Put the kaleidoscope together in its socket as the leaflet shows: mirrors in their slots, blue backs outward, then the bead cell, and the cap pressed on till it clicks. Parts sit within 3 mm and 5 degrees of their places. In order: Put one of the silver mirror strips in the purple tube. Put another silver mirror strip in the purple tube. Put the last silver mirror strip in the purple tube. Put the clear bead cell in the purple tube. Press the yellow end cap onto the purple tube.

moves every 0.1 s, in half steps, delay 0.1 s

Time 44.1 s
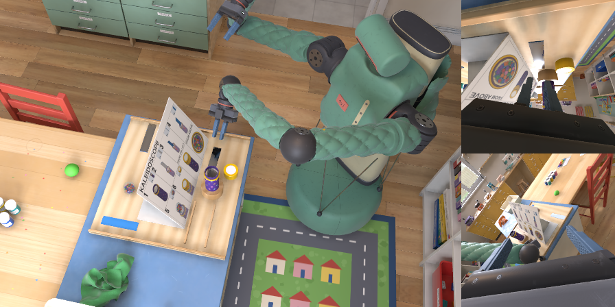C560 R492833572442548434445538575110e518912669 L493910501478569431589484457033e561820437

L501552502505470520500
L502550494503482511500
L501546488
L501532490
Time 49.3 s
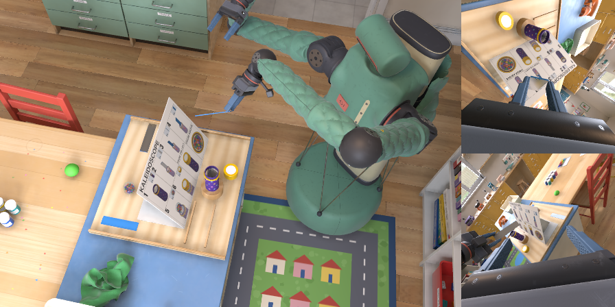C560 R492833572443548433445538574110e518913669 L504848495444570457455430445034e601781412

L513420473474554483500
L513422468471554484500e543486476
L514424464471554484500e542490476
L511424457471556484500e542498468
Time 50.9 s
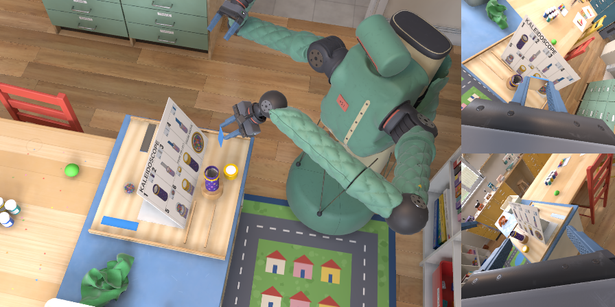C560 R492833572443548433445538575110e518913669 L499833459431572501474474593034e630805371

L471576492470554503500
L474566495474546504500e467536500
L482548497481534503500
L494524500489518501500
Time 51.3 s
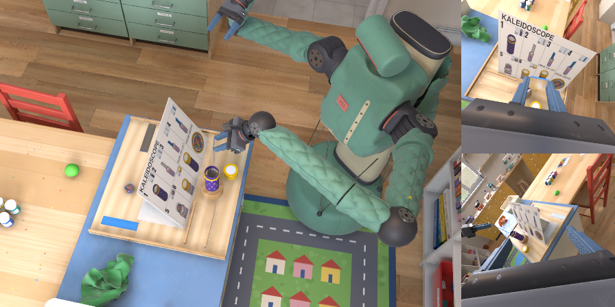C560 R492833572443548433445538575110e518913669 L493847457432572510508493599034e626816368

L500508500496506501500
hold
hold
L492508481
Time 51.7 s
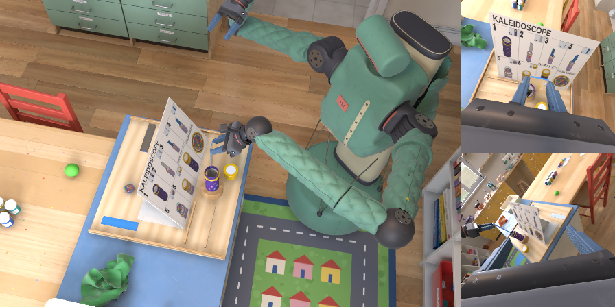C560 R492833572443548433445538575110e518913669 L491852457432572513519501598034e625818367

L483518469502500499500
L486528476
L492528490
L496526499
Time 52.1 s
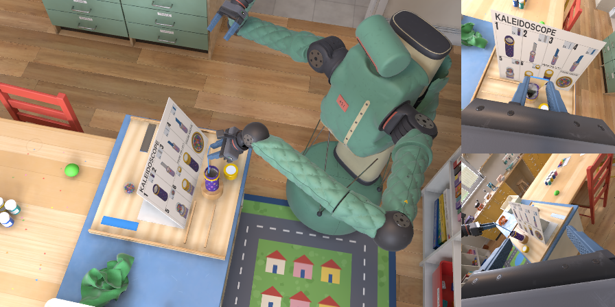C560 R492833572443548434445538575110e518913669 L488856453433573514519499598034e625821366

L496524501
L498522499
L501522498
L502520499
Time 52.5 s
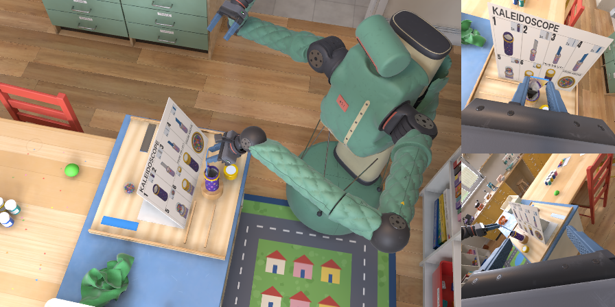C560 R492833572443548433445538575110e518913669 L487860453433573514519500598034e623824366

L502518501
L502516501e480494511
L502516501e483494510
L502508499e483496510
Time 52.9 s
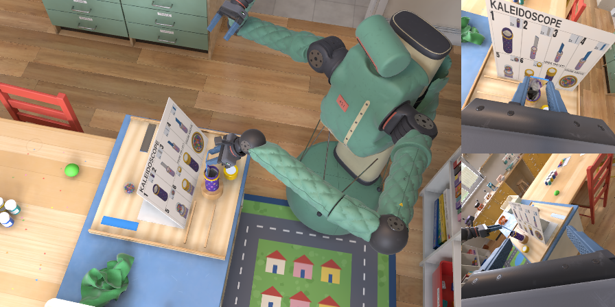C560 R492833572443548433445538575110e518913669 L487865453433573513519500598034e623825366

Le483498510
hold
hold
L504520499
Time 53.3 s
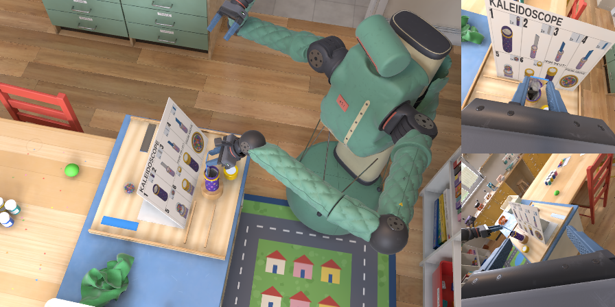C560 R492833572443548433445538575110e518913669 L487866453433573513519500598034e623825365

L502542499
L502552499
L502548499
L502550501
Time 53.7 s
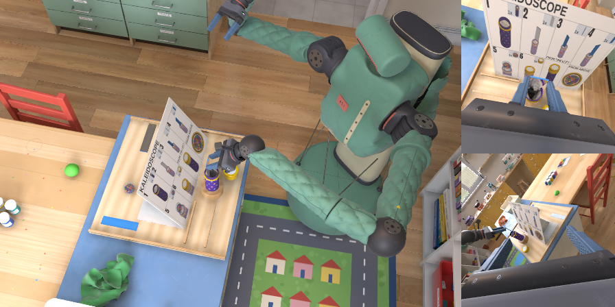C560 R492833572443548433445538575110e518913669 L487875453433573513519500598034e622829365

L502552501
L502550499
L502548499e477514508
L502532499e479508509
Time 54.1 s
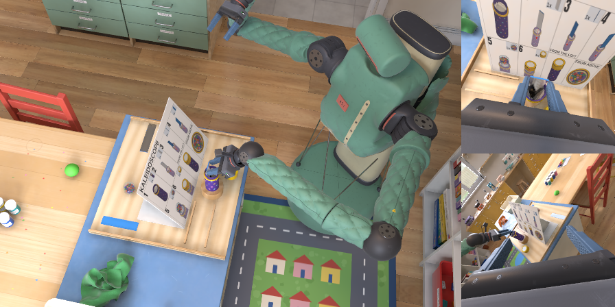C560 R492833572443548433445538575110e518913669 L487884453433573513519500598034e621835364

L502518501500500500510
hold
L502502499
hold
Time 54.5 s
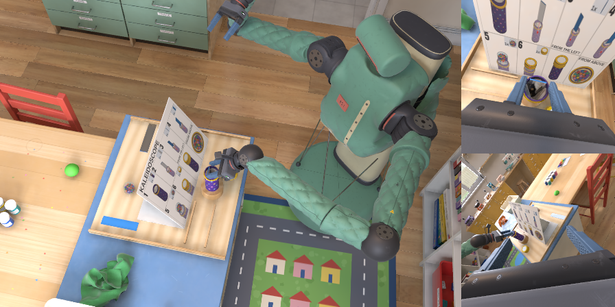C560 R492833572443548433445538575110e518913669 L487889453433573513519500598044e620837363

hold
hold
L502476499
L502454494502496501497
L498456467517482498500
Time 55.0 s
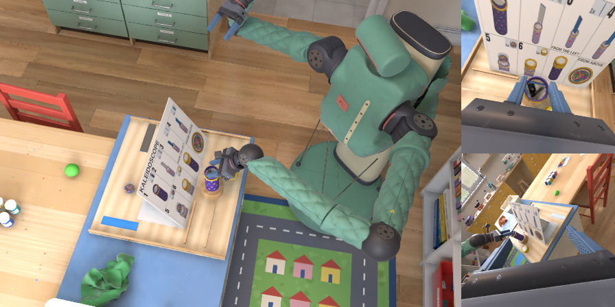C560 R492833572443548434445538575110e518913669 L487888453433573513519500598044e620836364

L493476438535466495500
L483492421543458493500
L473496423543456493500e504528491
L465500429543458495500e492526498
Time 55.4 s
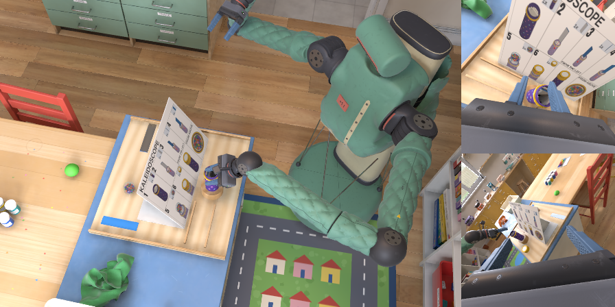C560 R492833572442548434445538575110e518913669 L484882441433572514495476597041e625839360

L458504431543456493500e485524502
L453508436543458493500e476528506
L450508439543458493500e471526509
L447514443543458493500
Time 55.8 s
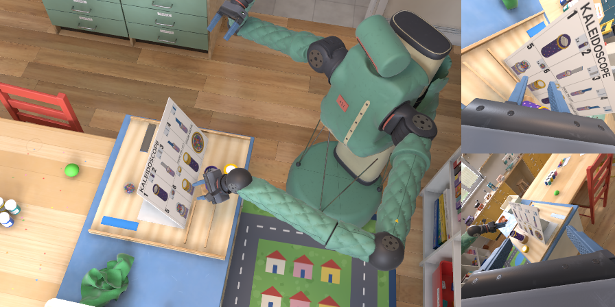C560 R492833572443548433445538575110e518914669 L476882428432572516467451581041e625845359

L444514446543458493500
L441518449543458493500
L440518453543458493500
L437522455543456493500
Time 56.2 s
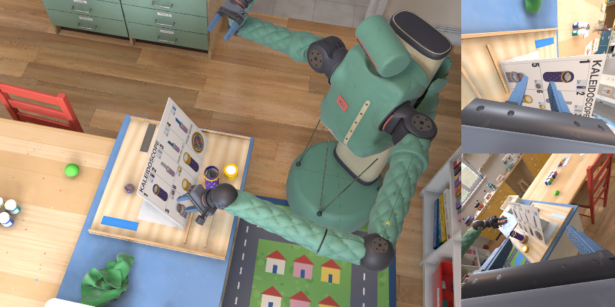C560 R492833572443548434445538575110e518913669 L462886415431570518441432544041e620852361

L436522458543456493500
L437526463544458491500
L437528465544460491500e439520536
L435530471544460491500e438520540
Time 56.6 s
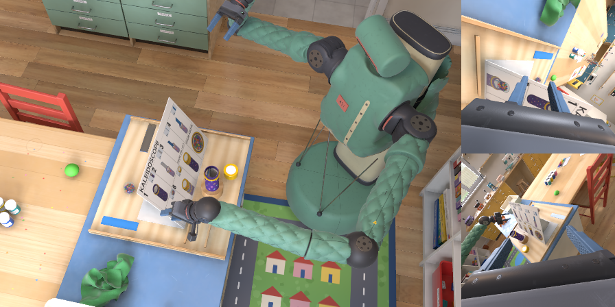C560 R492833572443548434445538575110e518913669 L448892407431569519429429500041e611859365

L432532474544458491500e433528544
L434536476544458491500e430532548
L435538481544458491500
L436542485544458491500
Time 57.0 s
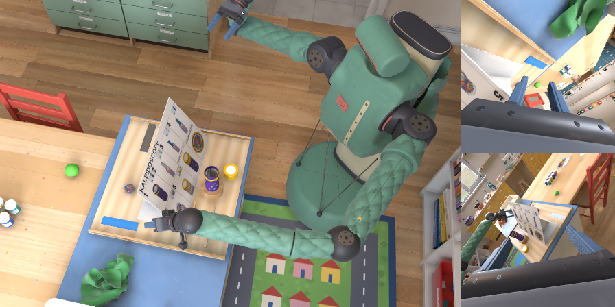C560 R492833572442548434445538575110e518913669 L435898402430568520430440462041e599865372

L436542491544458491500
L439546496544460491500
L439550503546460489500
L440554507546460489500
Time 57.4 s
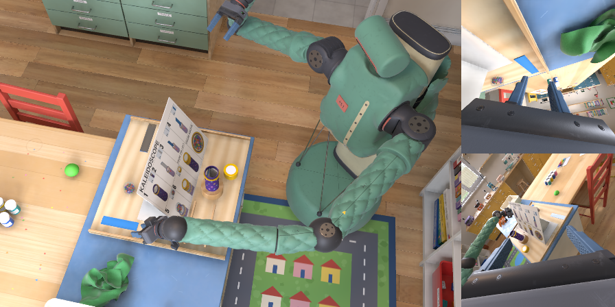C560 R492833572443548434445538575110e518913670 L420909400429567522445467423041e587872382

L445552512542460488500
L457546514536466491500
L473534518527474493500
L498532539515486498500
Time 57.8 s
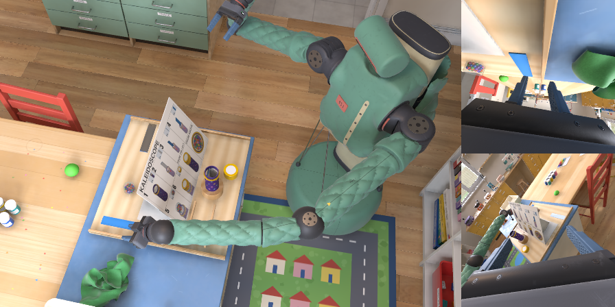C560 R492833572443548434445538575110e518913670 L409920402429566523466496406041e576879396

L517528560
L520520549
L512504518500500500500
hold
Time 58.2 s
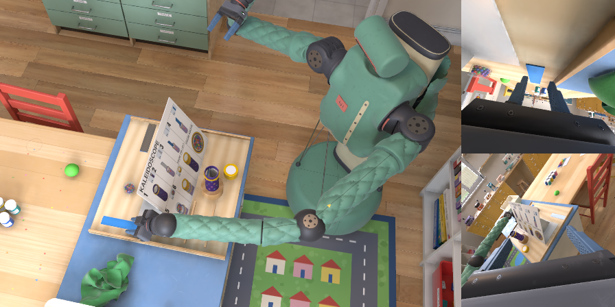C560 R492833572442548434445538575110e518913670 L411925411428565523470500405041e577881394

hold
hold
hold
R504496499 L504510507500500500505
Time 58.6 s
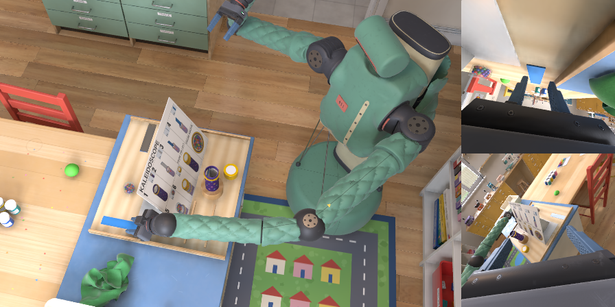C560 R492833572443548433445538575110e518913670 L410925411428566523470500405041e577882395

L505522514
L503524511
L501514502
L502508499
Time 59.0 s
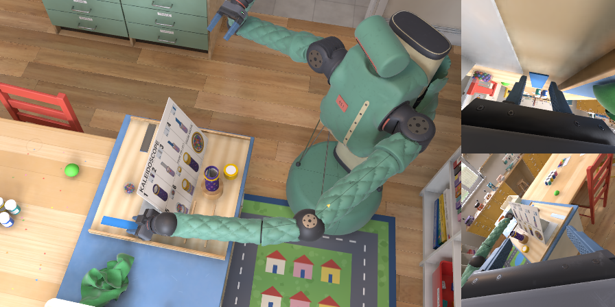C560 R492833572443548434445538575110e518913670 L411929413428566523470500405046e577883395

hold
L504502501499500502495
hold
L502500499500500500495
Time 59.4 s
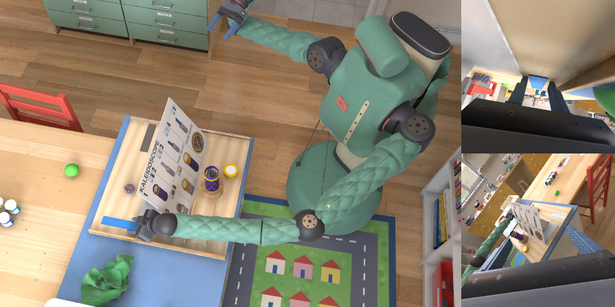C560 R492833572443548433445538575110e518913670 L411930413428565523470500405041e577884395

hold
L502500501500500500495
hold
hold
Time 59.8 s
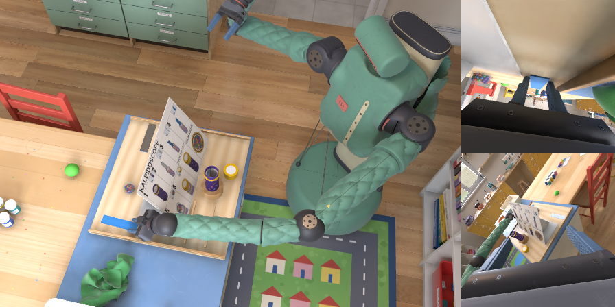C560 R492833572443548433445538575110e518913670 L411930413428565523470500405034e577884395

hold
L502494501500500500493
L502484499
L498470491500500500493
L492462481
L478456459
